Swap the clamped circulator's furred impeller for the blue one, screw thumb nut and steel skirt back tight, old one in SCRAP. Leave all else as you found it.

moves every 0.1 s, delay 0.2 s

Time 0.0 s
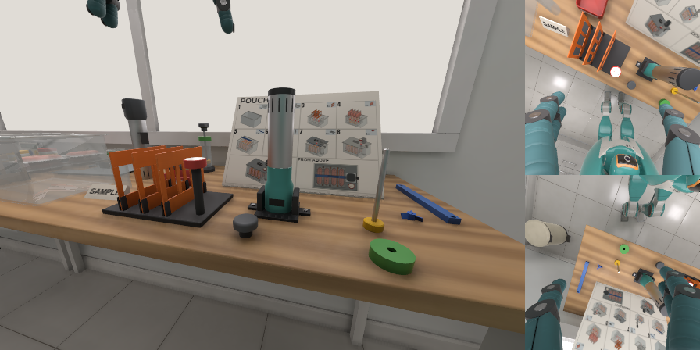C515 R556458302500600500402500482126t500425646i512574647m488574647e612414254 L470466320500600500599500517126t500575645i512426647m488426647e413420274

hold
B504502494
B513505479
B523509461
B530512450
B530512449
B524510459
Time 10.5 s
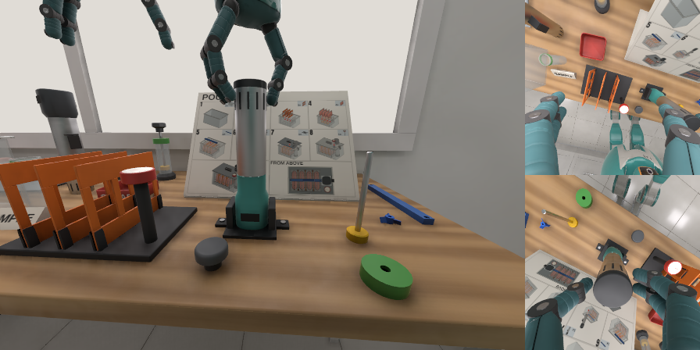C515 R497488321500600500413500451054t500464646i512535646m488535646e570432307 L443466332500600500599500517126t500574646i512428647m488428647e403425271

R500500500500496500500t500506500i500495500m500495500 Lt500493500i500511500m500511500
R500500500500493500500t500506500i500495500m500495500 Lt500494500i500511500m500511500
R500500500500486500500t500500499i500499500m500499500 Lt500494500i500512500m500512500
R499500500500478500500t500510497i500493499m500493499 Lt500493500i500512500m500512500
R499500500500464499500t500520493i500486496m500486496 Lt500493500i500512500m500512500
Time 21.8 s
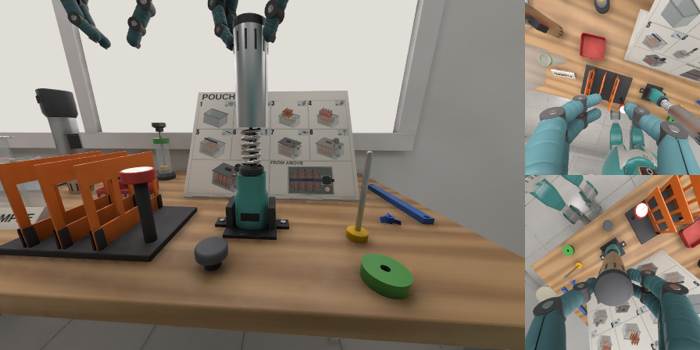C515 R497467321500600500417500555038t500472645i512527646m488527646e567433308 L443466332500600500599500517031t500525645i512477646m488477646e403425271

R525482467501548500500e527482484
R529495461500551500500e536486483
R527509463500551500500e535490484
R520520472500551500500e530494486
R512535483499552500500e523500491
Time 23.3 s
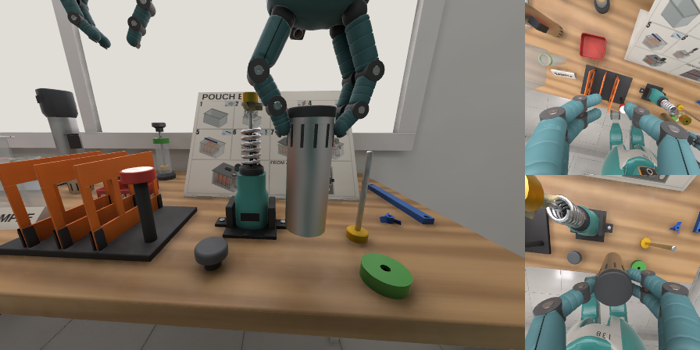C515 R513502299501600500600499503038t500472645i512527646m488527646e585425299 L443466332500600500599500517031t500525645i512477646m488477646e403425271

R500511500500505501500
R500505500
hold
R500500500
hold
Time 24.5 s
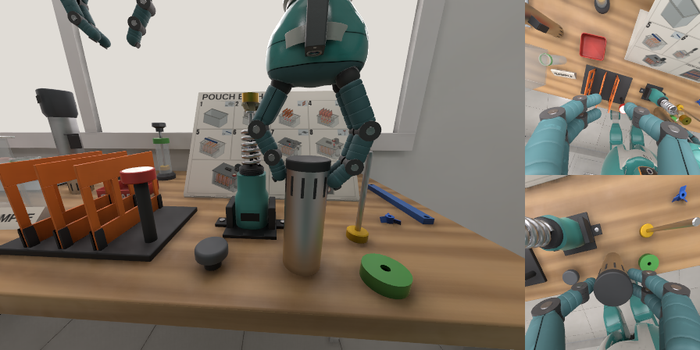C515 R513512299500600500597500476042t500470645i512529647m488529646e583428302 L443466332500600500599500517031t500525645i512477646m488477646e403425271

R500492500t500496500
R500482500500501500500
R500467500500506500500e505484488
R500453501500512500500e506478483
R498443502500521500500
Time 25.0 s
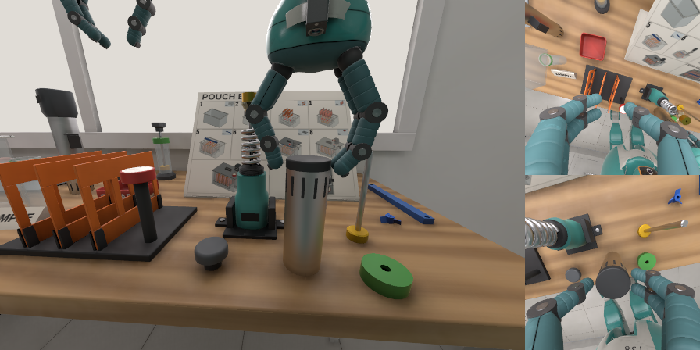C515 R513507299500600500597500475052t500465645i512534647m488534646e584427301 L443466332500600500599500517031t500525645i512477646m488477646e403425271

R495441505500529500500e501484488
R486453519500535500500
R475469533500537500500
R469487541500534499500
R469500541500527499500
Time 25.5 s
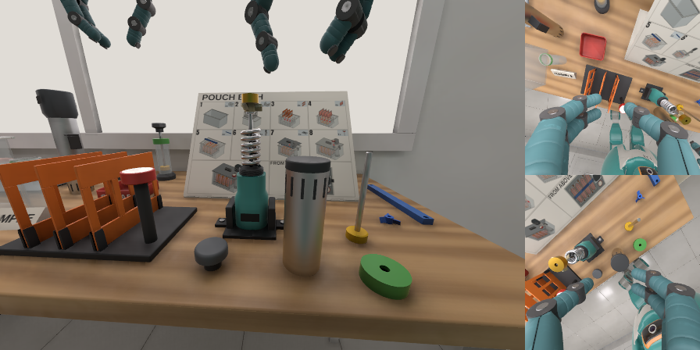C515 R509480304500600500573500432052t500465645i512534647m488534646e584418294 L443466332500600500599500517031t500525645i512477646m488477646e403425271

R477505531500519500500
R485504520501511501500
R494502509501505501500
hold
R500500500
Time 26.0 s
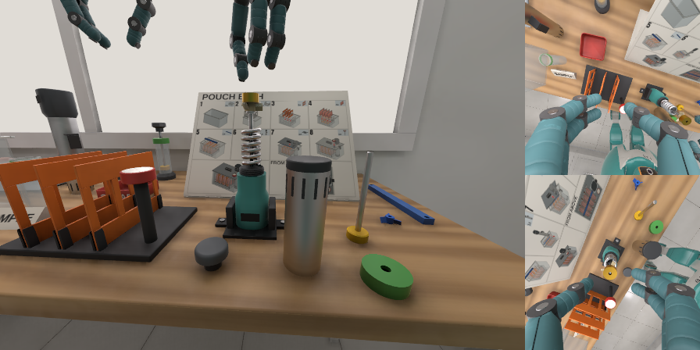C515 R497479320500600499543499410052t500465645i512534647m488534646e568418299 L443466332500600500599500517031t500525645i512477646m488477646e403425271

hold
hold
R500501500500506500500t500508500i500492500m500492500
R500502500500515500500t500502500i500498500m500498500
R500505500500528500500t500510499i500492499m500492499e497492494
R501507501500540500500t500504500i500495500m500495500
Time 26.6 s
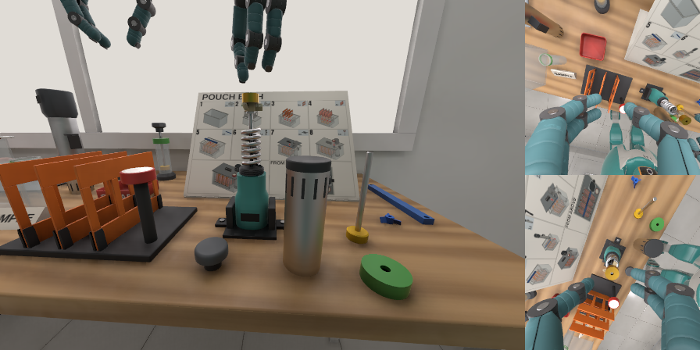C515 R497479321500600500536500407047t500468645i512531647m488531646e568418299 L443466332500600500599500517031t500525645i512477646m488477646e403425271

R501507500500547500500e499496497
R501508500500550500500t500503501i500496501m500496501
R501508501500547500500t500504500i500497500m500497500e499498499
R501507501500544500500t500514496i500489497m500489497e501503502
R500507500500546500500t500503499i500496499m500497499e500502501
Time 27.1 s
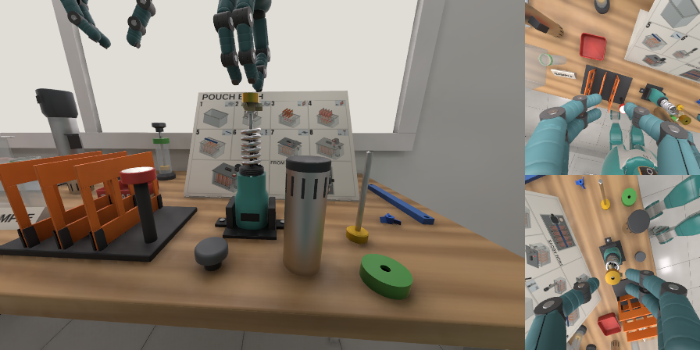C515 R497483321500600499460500408034t500474645i512525647m488525647e566415297 L443466332500600500599500517031t500525645i512477646m488477646e403425271

R500508500500549500500t500510497i500491498m500491498
R500506500501544500500t500494503i500504502m500504502
R500506500501535500500t500495502i500504501
R500503500500520500500
hold
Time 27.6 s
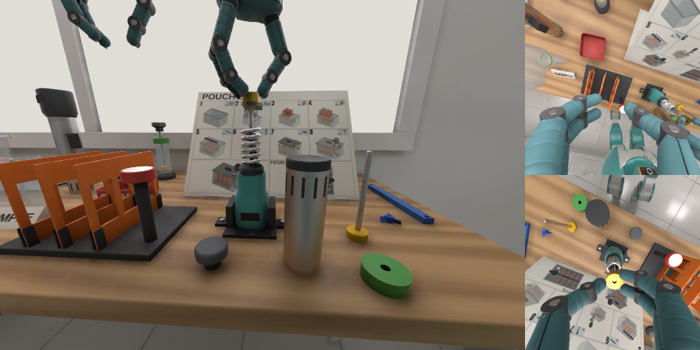C515 R497487321500600500406500466021t500481644i512519646m488519646e566413296 L443466332500600500599500517031t500525645i512477646m488477646e403425271

R500500500500501500500m500501500
hold
R500500500
hold
hold
R501500500t500504500i500496500m500495500
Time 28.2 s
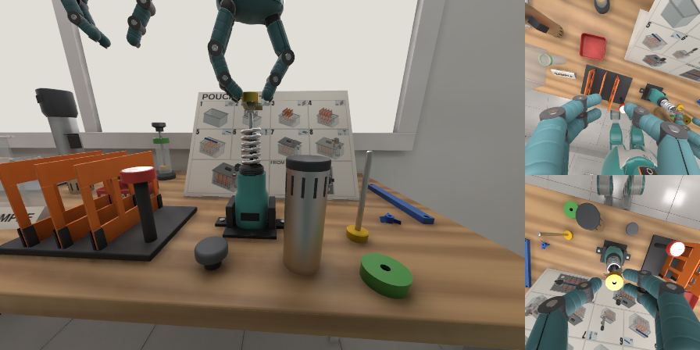C515 R497487321500600500403500478029t500476645i512523646m488523647e565412295 L443466332500600500599500517031t500525645i512477646m488477646e403425271

R501500500500499500500
Rt500504500i500496500m500495500
R500501500500498500500t500504500i500496500m500494500
R500501500500495500500t500504500i500495500m500494500
R500500500500492500500t500504500i500501500m500499499
R501500500500487500500t500504500i500501500m500500499
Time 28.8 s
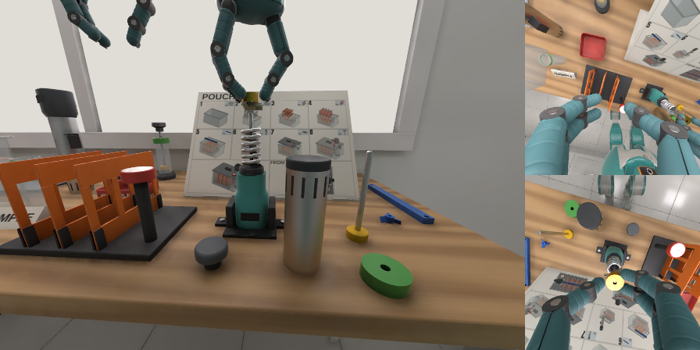C515 R497487321500600500403500475020t500481645i512519646m488517647e565413295 L443466332500600500599500517031t500525645i512477646m488477646e403425271

R501500501500478500500t500503499i500496499m500495498
R500500500500463500500t500512495i500488496m500486496
R499500500500450500500t500519490i500481493m500480492
R499500500500443500500t500522489i500481493m500479492e503512509
R499499500499442499500t500523488i500482493m500480491
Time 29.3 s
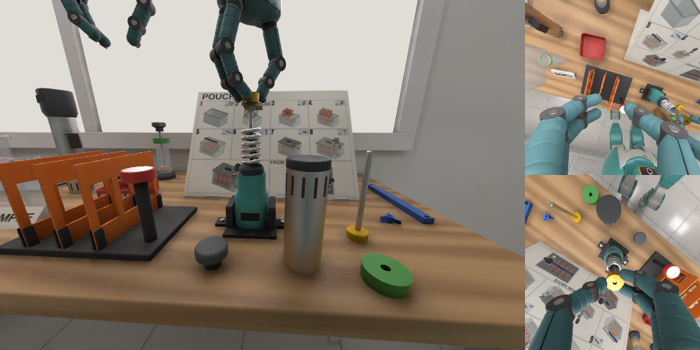C515 R497487321500600500424500435014t500485645i512516646m488516647e567416298 L443466332500600500599500517031t500525645i512477646m488477646e403425271

R499499499500442499500t500520490i500485494m500482493
R499500499500442500500t500522488i500483493m500480491
R500500499500441500500e501511507
R500499498500441500500m500480492
R500499498500442499500
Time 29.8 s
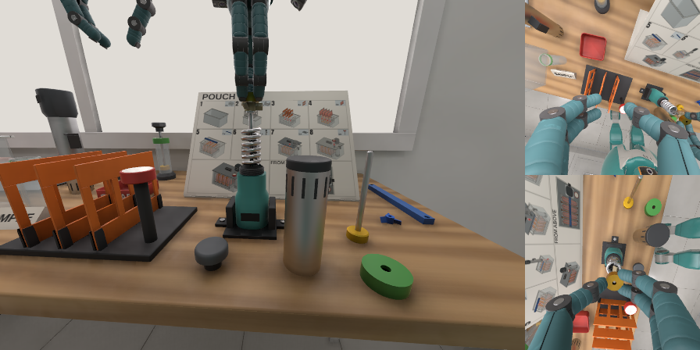C515 R496488321500600500520500402012t500485645i512515646m488514646e568423302 L443466332500600500599500517031t500525645i512477646m488477646e403425271

R500499498499442499500
R500500498500442500500e501509505
R500500498500442500500
R501499498500442500500
R501499498499441500500
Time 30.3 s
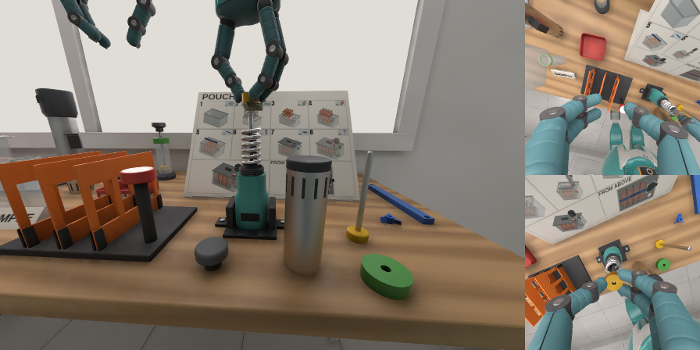C515 R496488321500600500596500471012t500485645i512515646m488514646e569429306 L443466332500600500599500517031t500525645i512477646m488477646e403425271

R501499498500441500500e502509504
R501499498500442500500
R502499498500442500500
R502499498500442500500
R502499499500442499500e501508503
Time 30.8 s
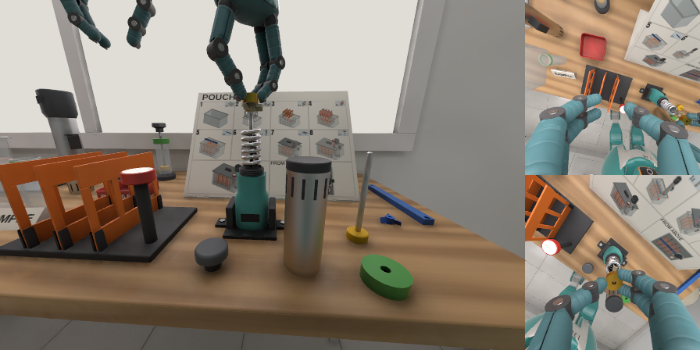C515 R496488320500600500571500571012t500485645i512515646m488514646e569435309 L443466332500600500599500517031t500525645i512477646m488477646e403425271

R502499499500441499500
R502499499500441500500
R502499500499442500500e501509503
R502499500499442499500
R502499500500446499500
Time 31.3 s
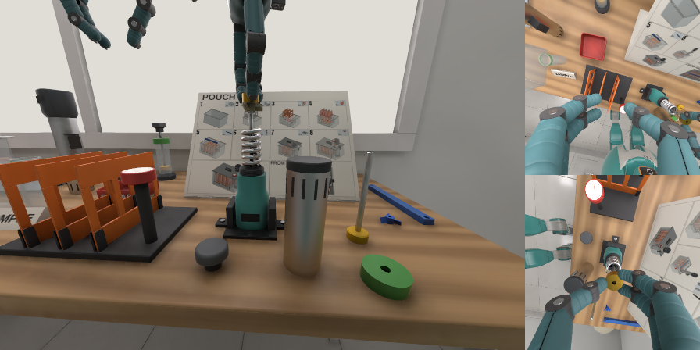C515 R497488320499600501471499596012t500485644i512515646m488514647e570441311 L443466332500600500599500517031t500525645i512477646m488477646e403425271

R501499500500465500500
hold
hold
hold
Rt500512495i500491497m500490496
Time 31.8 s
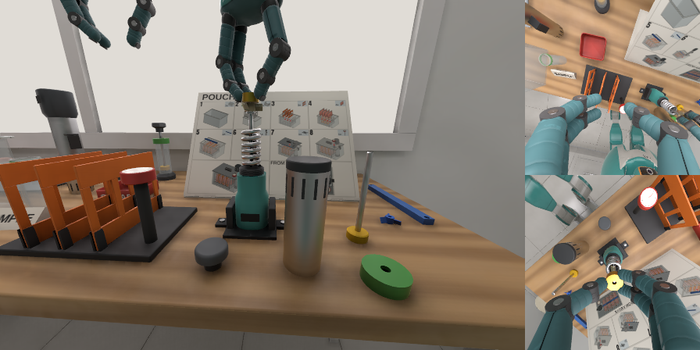C515 R497488321500600501420499561012t500485644i512515646m488514647e570444312 L443466332500600500599500517031t500525645i512477646m488477646e403425271

R501499500500503500500t500501500i500499500m500499500
R501499500500505500500t500498500i500501500m500501500
R501500500500508500500t500497500i500502500m500502500
R501500500500514500500t500497499i500503499m500503499
R501500500500523500500t500494500i500506499m500507499e500494498
R500500499500537500500i500506500m500508500
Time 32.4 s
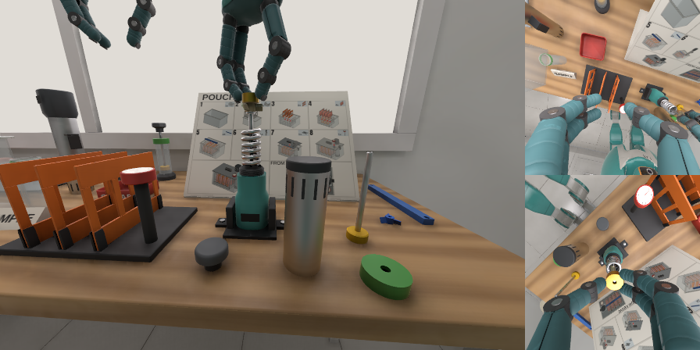C515 R497487321499600501426499567018t500482645i512518647m488517647e570444312 L443466332500600500599500517031t500525645i512477646m488477646e403425271

R500500499500549500500t500496501i500505500m500505500e500491497
R499499499500555500500t500498501i500502500
R498500499500556500500i500500501e500489496
R498501499500556500500t500499500i500499500m500499500
R499500500500556501500
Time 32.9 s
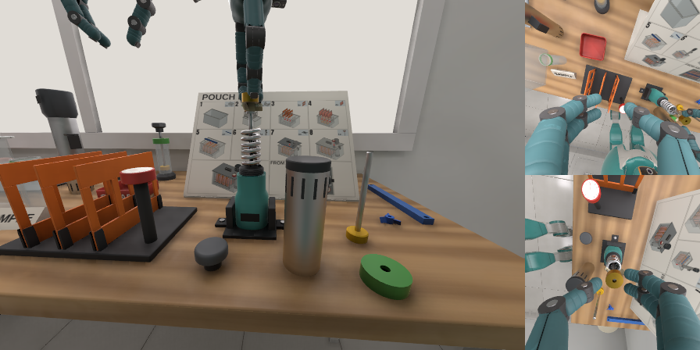C515 R497487320500600500497500600030t500477645i512524646m488524647e570440311 L443466332500600500599500517031t500525645i512477646m488477646e403425271

R499500500500556501500e500488495
R499500500500555500500
R499500501500556500500
R499500501500556500500
R500500501501556500500e498489495
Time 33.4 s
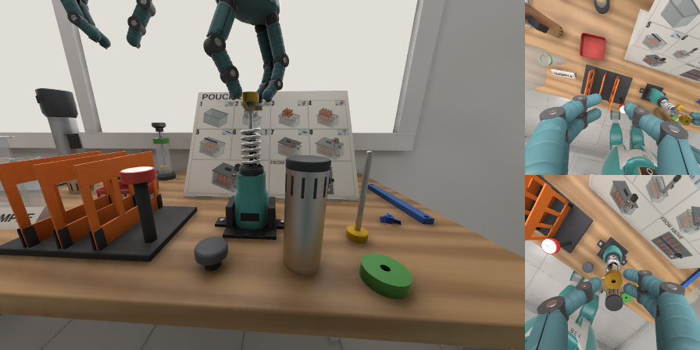C515 R496487320500600500584500554030t500476645i512523646m488523647e570434308 L443466332500600500599500517031t500525645i512477646m488477646e403425271

R499500501501556500500
R500500501500556500500
R500500501500556500500e498488494
R500500502500556500500
R500499501501556500500
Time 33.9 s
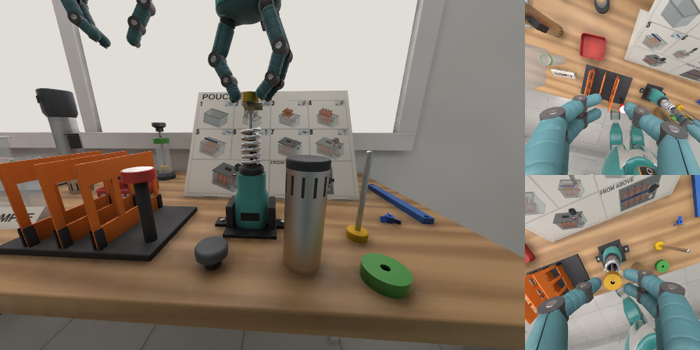C515 R496487321500600500589499455030t500476645i512523646m488523647e569429306 L443466332500600500599500517031t500525645i512477646m488477646e403425271

R501500501500555500500
R501500501500555501500e499487492
R501500501500556501500
R501500500501556500500
R501500500500556500500
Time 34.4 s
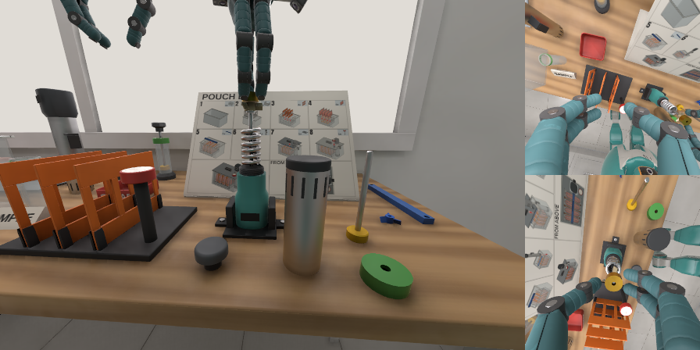C515 R496487321500600499507500400030t500476645i512523646m488523647e568423303 L443466332500600500599500517031t500525645i512477646m488477646e403425271

R501500500500556500500
R501500500500556500500e497486490
R501500500500552500500
R501499500500533500500
R501500500500512500500
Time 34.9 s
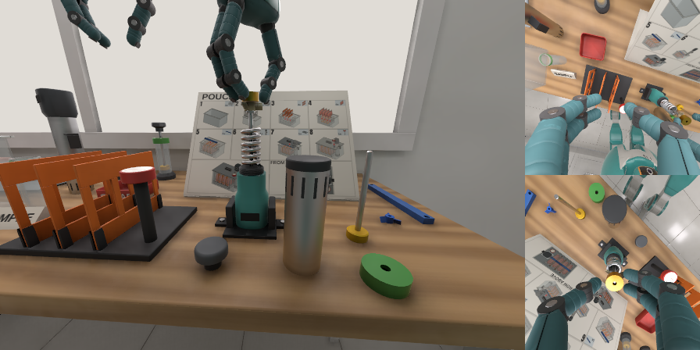C515 R497488321500600500418500442030t500476645i512523646m488523647e567417298 L443466332500600500599500517031t500525645i512477646m488477646e403425271

R501500500500502500500
hold
Rt500504500i500496500m500496500
Rm500495500
R499500500501499500500t500504500i500496500m500495500
R499500500501498500500t500504500i500496500m500495500
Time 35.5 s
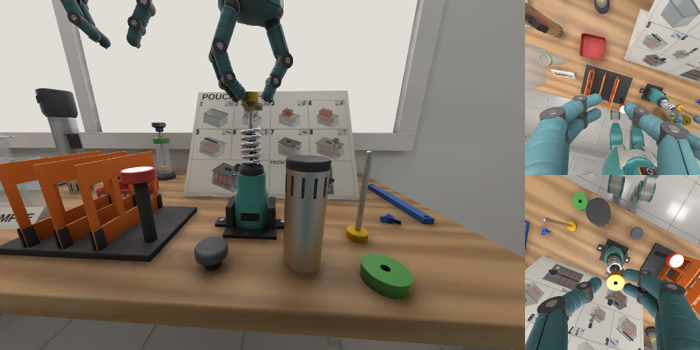C515 R497487321500600500408500460029t500476645i512523646m488522647e566414297 L443466332500600500599500517031t500525645i512477646m488477646e403425271

R500500499500497500500t500504500i500495500m500500499
R500500500500496500500t500504500m500501500
R501500500500493500500t500504500i500501500
R500500500500486500500t500503499i500497499m500495499
R500500501500478500500t500507497i500492497m500491498
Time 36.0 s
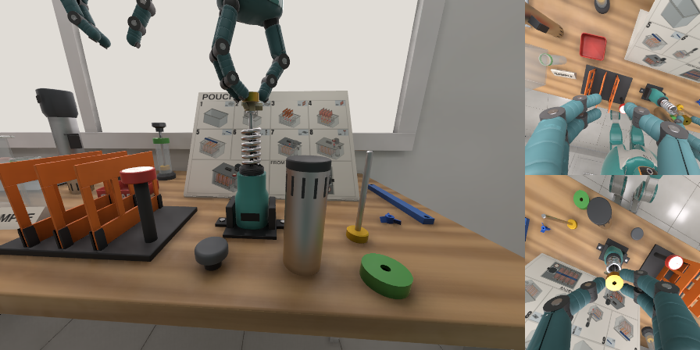C515 R497487321500600500410500456019t500482645i512518647m488519646e566415297 L443466332500600500599500517031t500525645i512477646m488477646e403425271

R499500501500463500500t500509496i500490496m500490497
R499500500500450499500t500507497i500493498m500493498e502510507
R499500500500444499500t500507497i500493498
R498500500500442500500
R499500499499441500500t500508497m500493498e502512508
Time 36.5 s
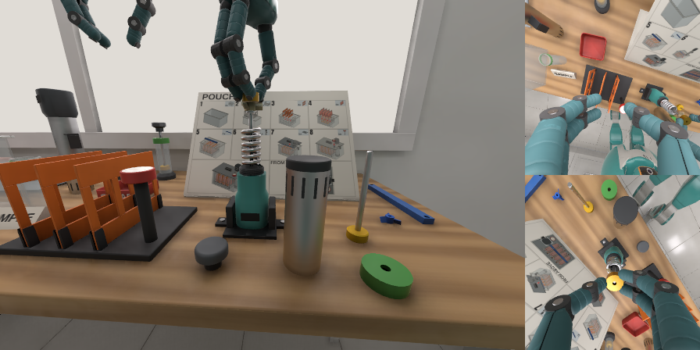C515 R497487321500600500447500416015t500484645i512516646m488516646e568418300 L443466332500600500599500517031t500525645i512477646m488477646e403425271

R499500499500442500500t500510497i500493498m500493498
R499500498500442499500t500511496i500492498m500492498
R499500498500442499500t500512495i500492497m500492497
R499500498499442500500e501509505
R499500497499442500500
